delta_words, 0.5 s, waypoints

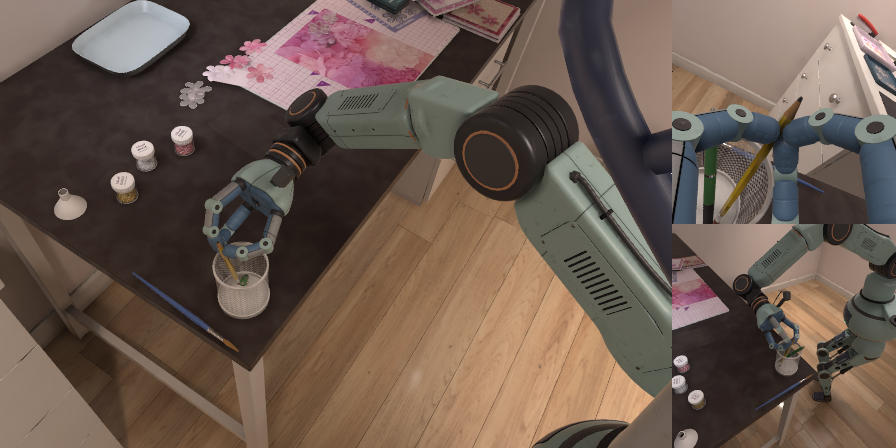R -111 680 437, -52 24 -82, -84 -1 54, 2, tips 0 -12 132, 6 5 133, -6 5 132. Camera 1685, 6 81 59, 100 -8 0

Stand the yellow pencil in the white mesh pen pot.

R up 7 away 4 tipaway 1 cw 1 open 24t500492501i512506500m487506500
